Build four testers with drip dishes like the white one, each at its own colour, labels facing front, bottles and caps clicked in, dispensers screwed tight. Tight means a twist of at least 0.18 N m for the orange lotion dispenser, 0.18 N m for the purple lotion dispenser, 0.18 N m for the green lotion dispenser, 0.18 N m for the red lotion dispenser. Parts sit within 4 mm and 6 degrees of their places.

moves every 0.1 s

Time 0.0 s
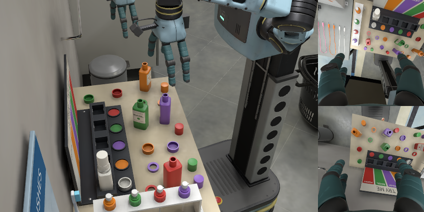C541 R468655532500600500539500408112t519434631i519566631m481566631r481434631e489613605 L502634444500600500461500592112t519566631i519434631m481434631r481566631e575601452

R501500501 L501499501
B503504494
B511513480
R500500500 B521525463
B529535449
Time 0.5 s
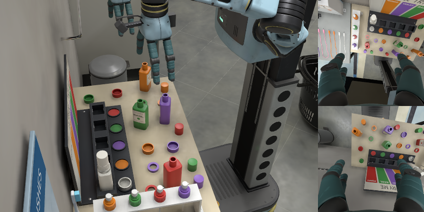C541 R464654534500600499531500405112t519434631i519566631m481566631r481434631e489613603 L490633443500600500469500595112t519566631i519434631m481434631r481566631e566601446

B533540441
L500502496 B534540441
B530535448
B521525462
B511513479
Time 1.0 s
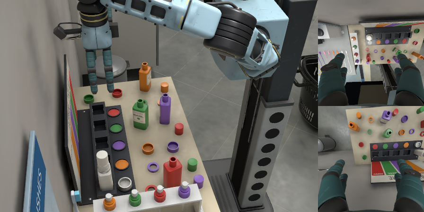C541 R451655532500600500513500401112t519434631i519566631m481566631r481434631e491613599 L460635439501600501487499599112t519566631i519434631m481434631r481566631e535601429

hold
hold
hold
hold
hold
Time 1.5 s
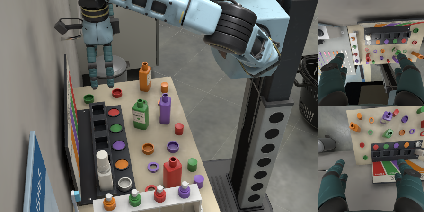C541 R452654534500600500513500401112t519434631i519566631m481566631r481434631e491613599 L461634440500600500487500599112t519566631i519434631m481434631r481566631e534601428

hold
hold
hold
R503499504t500507500i500493500m500493500r500507500
R502501507t500512500i500488500m500488500r500512500
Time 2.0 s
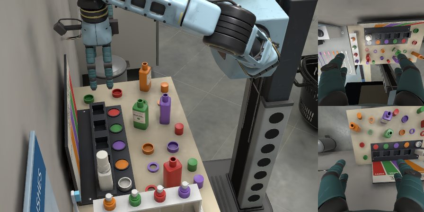C541 R452655534500600500513500401112t519436631i519564631m481564631r481436631e491613599 L461634440500600500487500599112t519566631i519434631m481434631r481566631e534601428

R501513514500499500500t500511500i500489500m500489500r500511500
R502527523500498500500t500511499i500489499m500489499r500511499
R504543532500497500500t500511500i500489500m500489500r500511500
R505554538500497500500t500511500i500489500m500489500r500511500e503522538
R505565537500497500500t500512500i500488500m500488500r500512500e504525536
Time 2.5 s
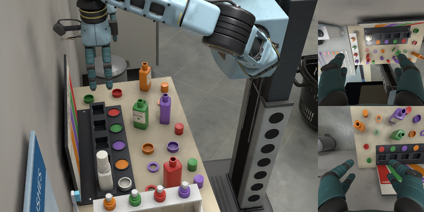C541 R453672546500600500516500401073t519456631i519545631m481545631r481455631e491619611 L461634440500600500487500599112t519566631i519434631m481434631r481566631e534601428

R505572532500497500500t500512500i500489500m500489500r500511500e503528530
R503577522t500512500i500489500m500489500r500511500e499529519 L501500500
R502579513t500510500i500488500m500488500r500512500
R502579506t500505500i500494500m500494500r500506500
R502577502t500503500i500495500m500495500r500505500
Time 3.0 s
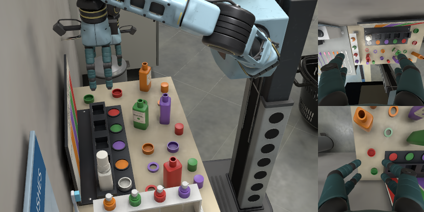C541 R454704554500600500518500402045t519471631i519531631m481531631r481469631e491633619 L461634440500600500487500599112t519566631i519434631m481434631r481566631e533601428

R502573500t500504499i500494499m500494499r500506499e490529489
R501568500t500513497i500481495m500481495r500519495
R501559500t500505499i500493498m500493498r500507498
R501549500t500497501i500503501m500503501r500497501
R500532500i500508502m500508502r500492502
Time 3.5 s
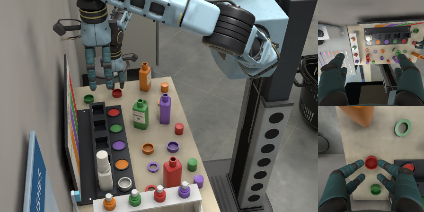C541 R454734554500600500519500402028t519477630i519521629m481521629r481479629e487646615 L461634440500600500487500599112t519566631i519434631m481434631r481566631e534601428

R500518500t500495501
hold
hold
hold
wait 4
R502499501
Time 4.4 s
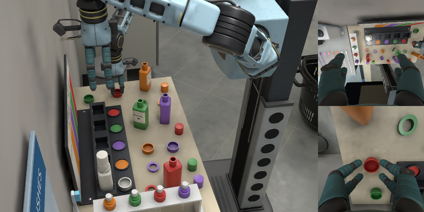C541 R454738554500600500518500402038t519473631i519527631m481527631r481473631e487648614 L461634440500600500487500599112t519566631i519434631m481434631r481566631e533601428

hold
hold
hold
R500505499
R500510499t500501500i500499500m500499500r500501500
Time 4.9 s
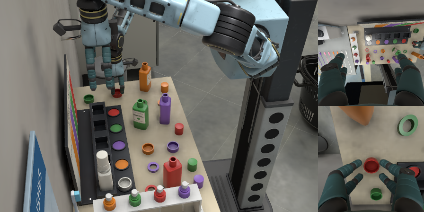C541 R454739554500600500518500402038t519473631i519527631m481527631r481473631e487648614 L461634440500600500487500599112t519566631i519434631m481434631r481566631e533601428

R500513499t500504499i500494499m500494499r500506499
R500513500t500505500i500496500m500496500r500504500
R501509500t500505500i500496500m500496500r500504500
R501505500t500504501i500496501m500496501r500504501
Rt500505500
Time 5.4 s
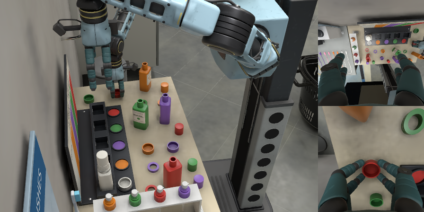C541 R454744553500600500518500402027t519479631i519521631m481522631r481479631e486651612 L461634440500600500487500599112t519566631i519434631m481434631r481566631e533601428

Ri500496500m500496500r500504500
Rt500503499i500496499m500496499r500504499
Rt500506498i500490497m500490497r500509497
Rt500509497i500486495m500485495r500513495
R501498500t500505498i500491497m500491497r500508497
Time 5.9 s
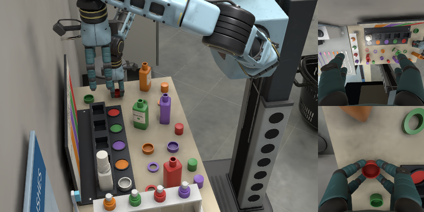C541 R454744553500600500518500402020t519482630i519518631m481518631r481482630e486651612 L461634440500600500487500599112t519566631i519434631m481434631r481566631e533601428

R501490500i500493497e500493501
R501482499e500489501
R501476491e499486499
R501474481
R500476466
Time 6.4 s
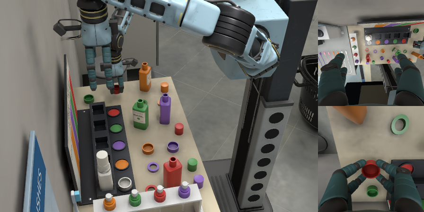C541 R454735549500600500518500402020t519482630i519518630m481518631r481481630e486647611 L461634440500600500487500599112t519566631i519434631m481434631r481566631e533602429

R499479454
R499486447
R500493446e492502453
R500502455499500501500
R501511467t499505499i500492498m500491497r500509497
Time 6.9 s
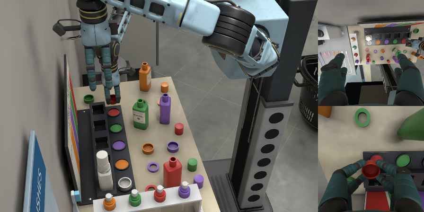C541 R453732526500600500518500402020t519482630i519518630m481518631r481481630e482647593 L461634440500600500487500599112t519566631i519434631m481434631r481566631e534601428

R501520482t499506498i500490497m500490496r500511496
R501525493t499507498i500489497m500488496r500512496
R500520500i500489496
R501512502
Rt500504499i500494498m500493498r500507498
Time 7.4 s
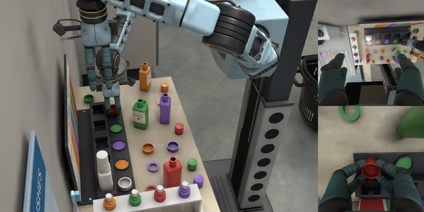C541 R453740523499600500518500402020t519482630i519518630m481518630r481482630e482653587 L461634440500600500487500599112t519566631i519434631m481434631r481566631e534601428

hold
Rm500493497
hold
hold
hold
hold
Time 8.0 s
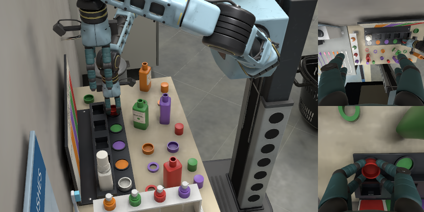C541 R453740523499600500518500402020t519482630i519518630m481518630r481481630e482653587 L461634440500600500487500599112t519566631i519434631m481434631r481566631e534601428

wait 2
R501500502
R501502502
R502503502
R502504502
R501504501
R501504501
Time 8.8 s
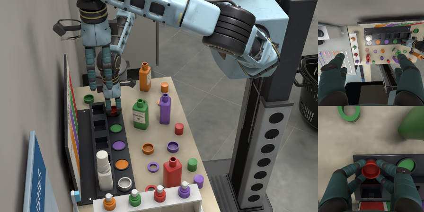C541 R453742524499600500518500402020t519482630i519518630m481518630r481481630e482654587 L461634440500600500487500599112t519566631i519434631m481434631r481566631e534601428

hold
R501499501i501492498
Rt499505498i501492497m501492497r501509497
Ri501492497m501492497r501509497
Ri501492497r501509497
Rm501492498r501509497
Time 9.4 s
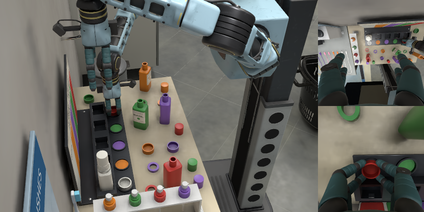C541 R453742524499600500518500402020t519482630i519518630m481518630r481482630e482654587 L461634440500600500487500599112t519566631i519434631m481434631r481566631e534601428

hold
Rt500504499i501494498m501493498r501507498
R500499500i501493498m501493498r501507498
R500498500501500499500i501493498m501493498r501507498
R501500500i501493498m501493498r501507498
R501503501
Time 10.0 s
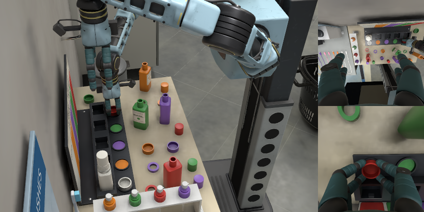C541 R453742523500600500518500402020t519482630i519518630m481518630r481482630e482654587 L461634440500600500487500599112t519566631i519434631m481434631r481566631e534601428

hold
R501499501
Rt499505499i501492497m501491497r501509497
Ri501492497m501491497r501509497
Ri501492498m501491497r501509497
